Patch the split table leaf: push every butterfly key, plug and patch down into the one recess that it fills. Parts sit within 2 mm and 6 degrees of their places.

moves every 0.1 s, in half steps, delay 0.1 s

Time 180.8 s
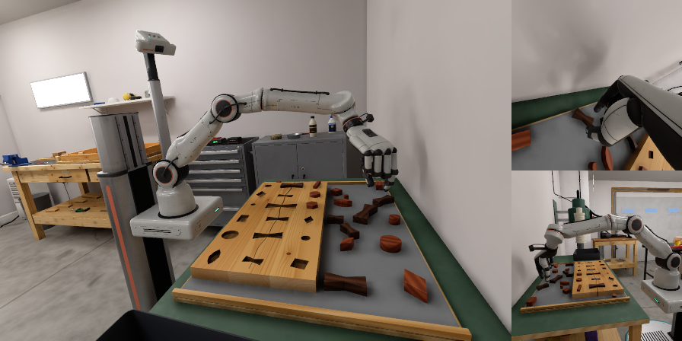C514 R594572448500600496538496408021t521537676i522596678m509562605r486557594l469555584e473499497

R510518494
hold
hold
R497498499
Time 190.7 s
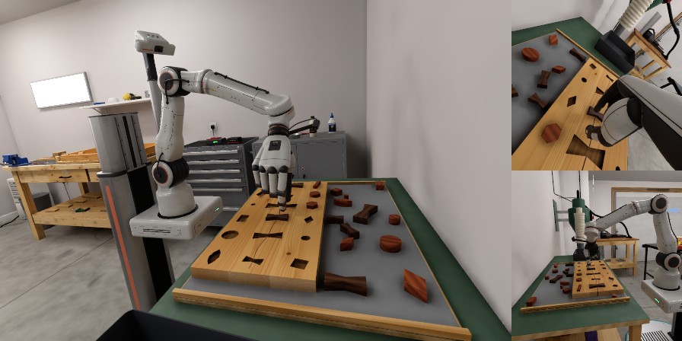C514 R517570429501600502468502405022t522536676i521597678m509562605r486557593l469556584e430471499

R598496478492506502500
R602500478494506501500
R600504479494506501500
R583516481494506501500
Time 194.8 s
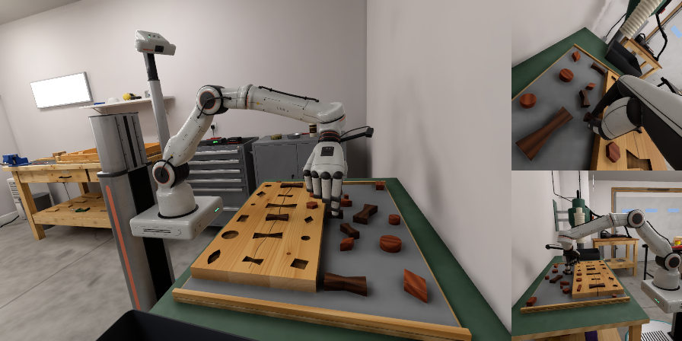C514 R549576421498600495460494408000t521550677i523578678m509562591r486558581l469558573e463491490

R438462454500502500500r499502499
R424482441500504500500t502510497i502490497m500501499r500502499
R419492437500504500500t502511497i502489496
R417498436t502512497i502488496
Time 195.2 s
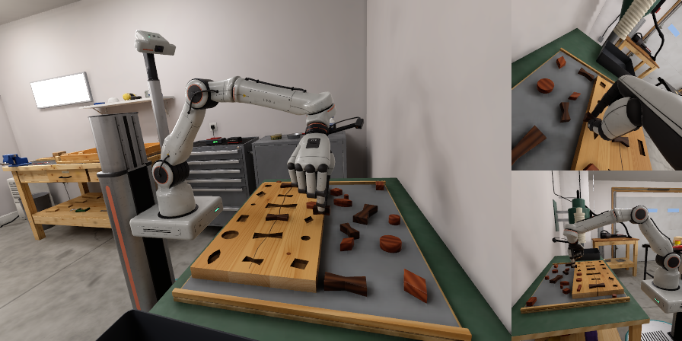C514 R538569412498600495459494409000t521551676i523578678m509564589r486560580l469559572e455485488

R418498438500504500500
R418498438t501513496
R419498437498504501500i502488496
R419498437498504501500
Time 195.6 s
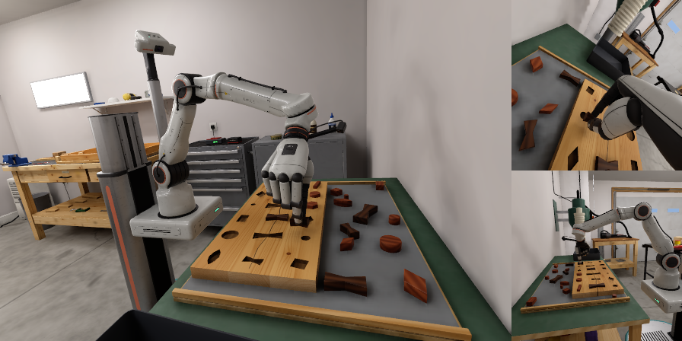C514 R518569396499600496457496410000t522551676i523578678m509564589r486561580l469559572e445480485

R418498438498504501500
R418498438498504501500
R418500438498504501500
R429506446498504501500
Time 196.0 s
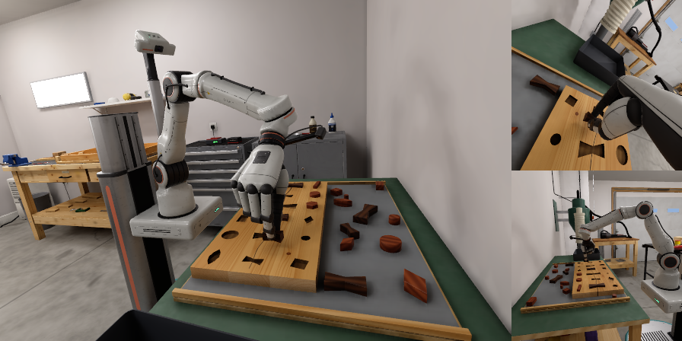C514 R501569382498600496454495411000t522551676i523578678m509564589r486561580l469559572e438477482

R444518458
R465522474
R485518490
R496510500
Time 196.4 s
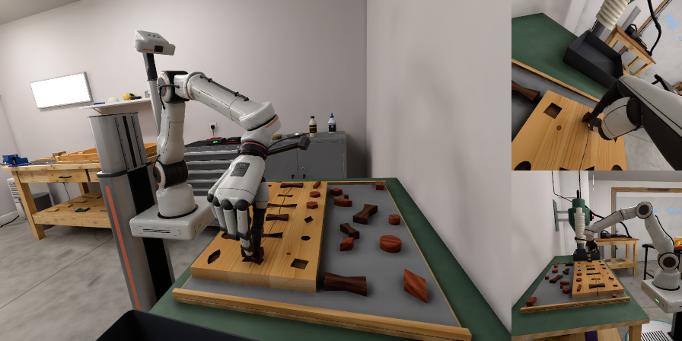C514 R490573374498600496453496412000t522551676i523578678m509564589r486561580l469559572e434477479

hold
hold
hold
hold
hold
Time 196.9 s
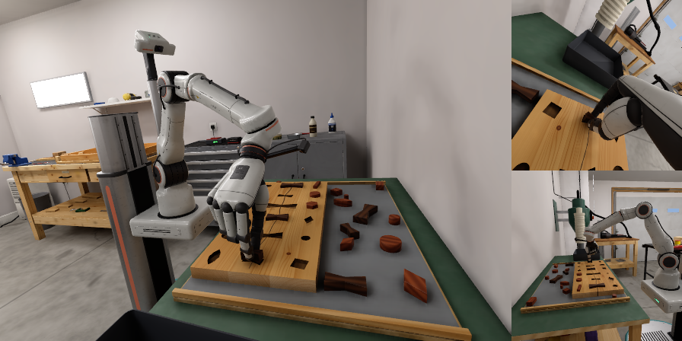C514 R490574374498600495453495412000t522551676i523578678m509564589r486561580l469559572e435477479

R498502501
R499504503
R499504503500502500500
R501504502
R500506500
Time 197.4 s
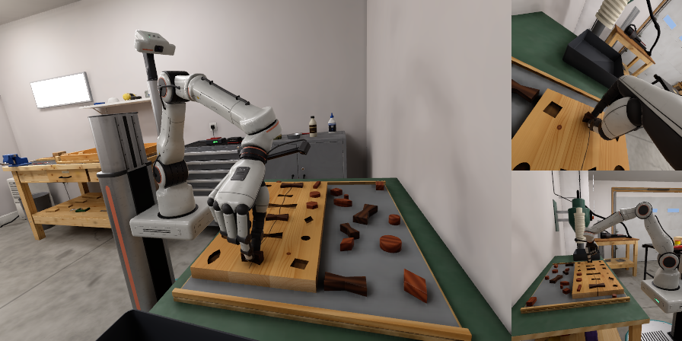C514 R490575374498600495452495412000t522551676i523578678m509564589r486561580l469559572e435478479

R498506501
hold
hold
hold
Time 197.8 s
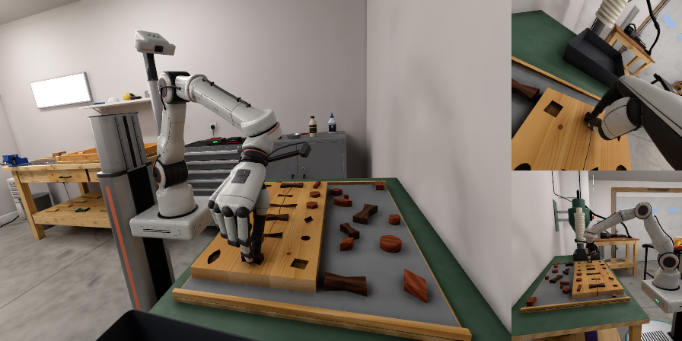C514 R490576374498600495452495412000t521551676i523578678m509564589r486561580l469559572e435478479

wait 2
Rt501506498i501494498
Rt500499500i500499500
Ri500501500
Rt500499500i500502500
Rt500498500i500502500
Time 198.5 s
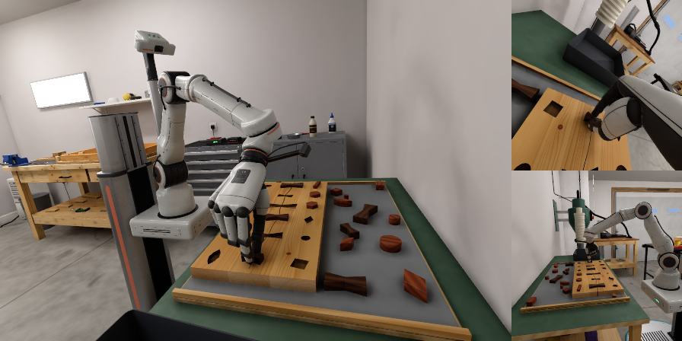C514 R490576374498600495452495412001t521550676i523580679m509564589r486561580l469559572e435478479

Rt500497500i499503500
Rt500497500
Rt500497500
Ri500501500
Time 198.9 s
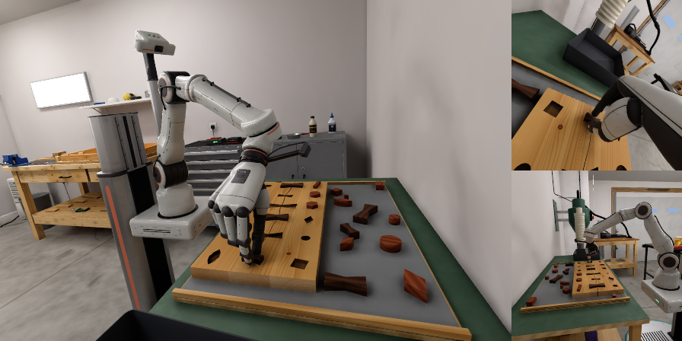C514 R490576374498600495452495412004t521548676i522582679m509564589r486561580l469559572e435478479

hold
R499494503t500493500i499507499m500498504r500499502l501498503
R499484503t501486500i499512499m500497506r500495505l501497504
R502478508502500499500t500489500i499513500m499499511r500497509l501497508
R506478515505500497500t500496500m499500509r500499505l500499505
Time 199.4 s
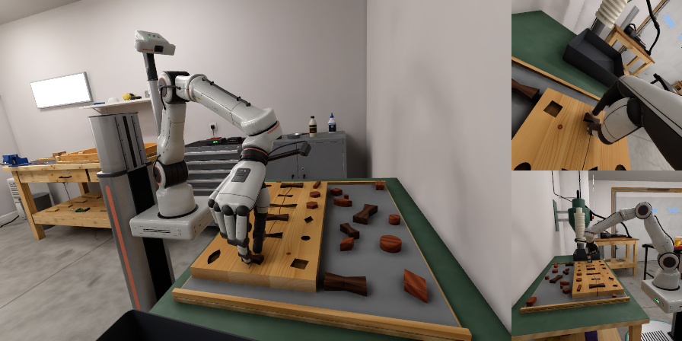C514 R490575374498600495452495412014t521540676i522588678m510562593r486559582l469557575e435478479

R512484521509500495500m500499506r500500503l500499504
R515494526511500496500m500499504r500500503l500500502
R512506525510500497500i500499500m500500503l501500502
R506512515505500497500m500501503r500500503l501500502
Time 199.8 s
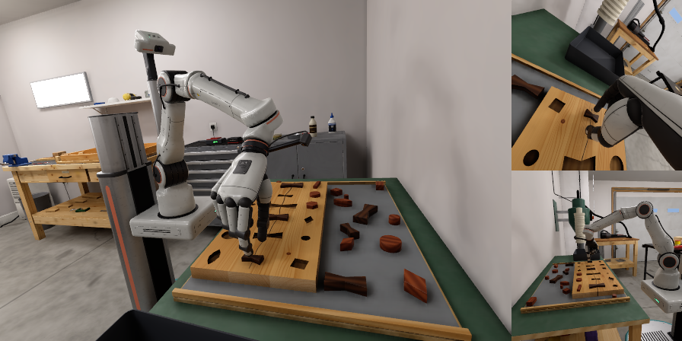C514 R493572379500600501452501412022t521536676i522597678m509560602r486557588l469556581e435477480

R501510506r500500503l501500503
R499506503502500499500m500501502r500500503
hold
Rl500500501
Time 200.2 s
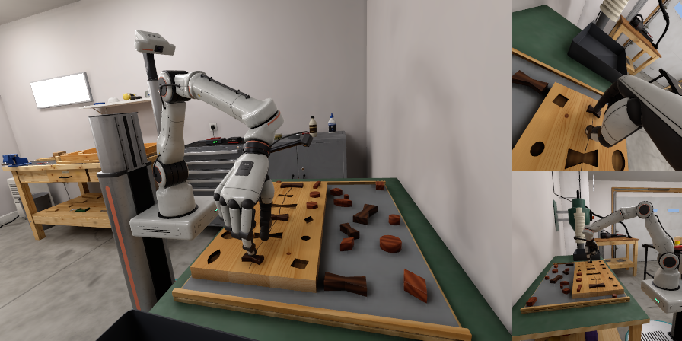C514 R494574380501600503452503412022t521536676i522597678m509561605r486557593l470556584e435477480

Rt500501500
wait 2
R503494501i500498499
R510484494503498501500
R532478480498494501500
R554480465497492502500i500501500
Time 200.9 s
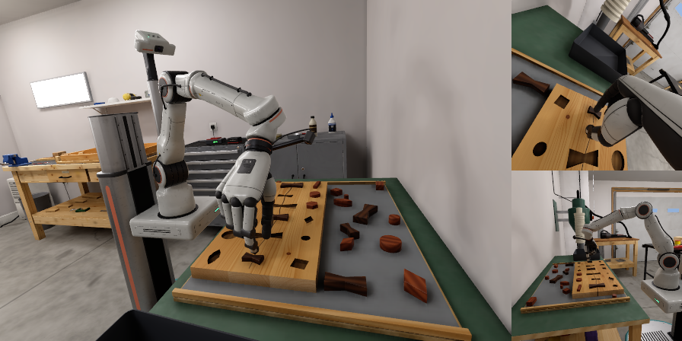C514 R496572379501600503453503412020t522537676i522595677m509562605r486557593l470556585e435477480

R572488456497492502500
R579496449496490500500
R578500447494490501500
R580498446493490499500
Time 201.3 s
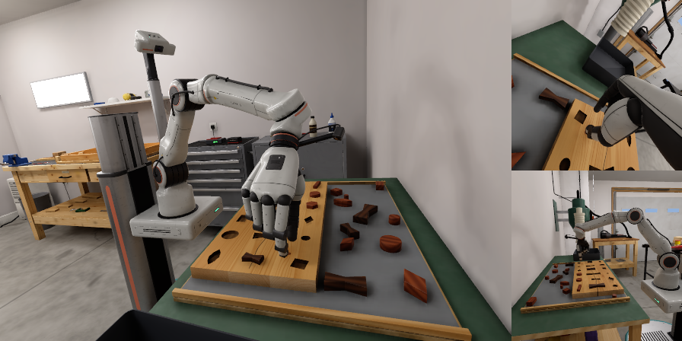C514 R512570369499600501459501409021t522537676i522596677m509562605r486557593l470556585e445485472

R583500447493490499500
R579504449493490499500
R564514458493492499500
R545524470493494499500
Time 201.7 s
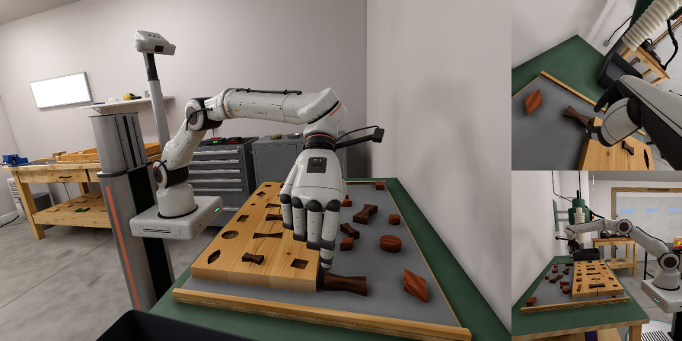C514 R529571358497600498465497406021t522537676i522596678m509562605r486557593l470556585e459502462

R525524484
R510516494496498497500
R500504500
R498500501
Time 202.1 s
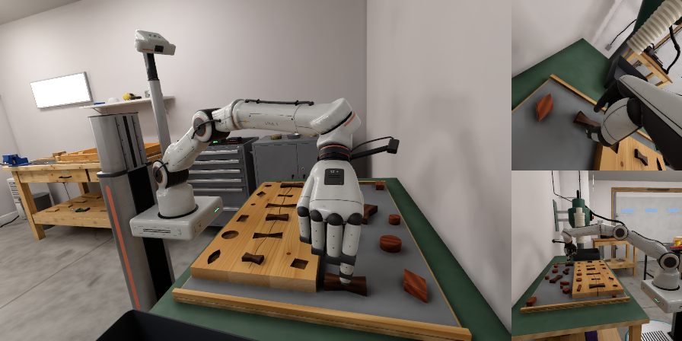C514 R534576354497600495468495406021t522537676i522596678m509562605r486557593l470556585e464511459

hold
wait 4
R499496503
hold
hold
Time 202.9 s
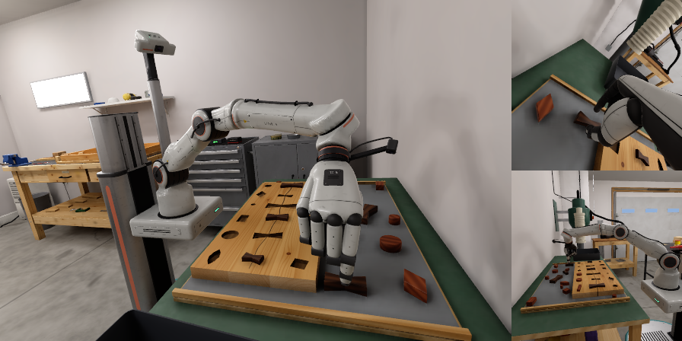C514 R534576354497600495468494406021t522537676i522596678m509562605r486557593l470556585e464510459

hold
R497508504t500504500i499498500
R497516504
R499518503i500497500
R499516503t500503500i500494500
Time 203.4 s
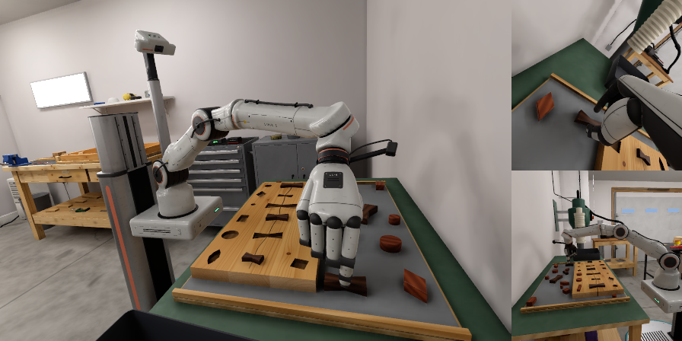C514 R534578355497600495468494406018t522540676i521595678m509562605r486557593l470556585e464510459

R499516503t500503500i500497500
R498516501i500497500
R498510501t499503500i500496500
Rt499503500i500497500
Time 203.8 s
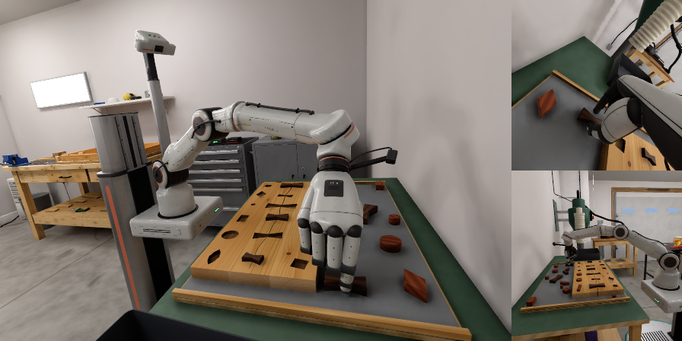C514 R534582355497600495468494406012t522543676i522591678m509562605r486557593l470556585e464510459

Ri500496500
Rt500502499i500498499m500500499l501500499
Rt500500501i500499500m499500500l501500500
Rt500503501i500497501
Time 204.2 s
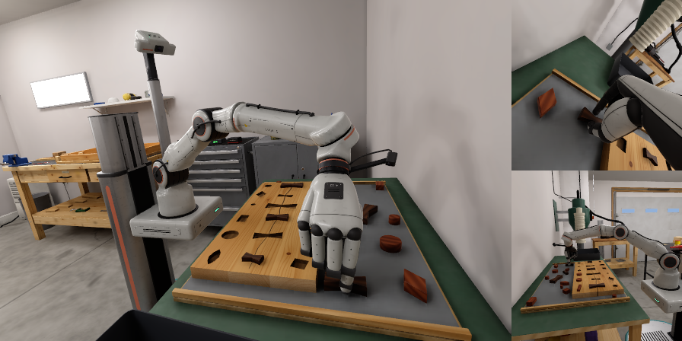C514 R534582355497600495468494406007t521546676i522586677m509562605r486557593l470556584e464510459

Ri500498501m500500501
Rt500506500i500496500
Rt500506500i501494500
Rt500503500
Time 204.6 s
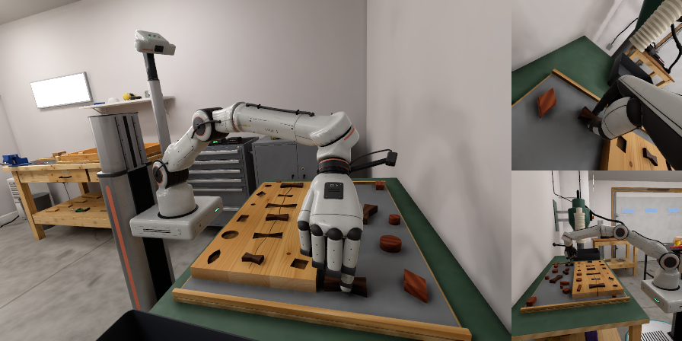C514 R534582355497600495468494406002t521549677i522584678m509562606r486557594l470556585e464510459

Rt501505498i501495498m500500499l500500499
Rt501510496i501491496m500500496r500500496l500500497
Rt502514495i502488495m500499495l501500496
Rt501513496m500500495r500500496
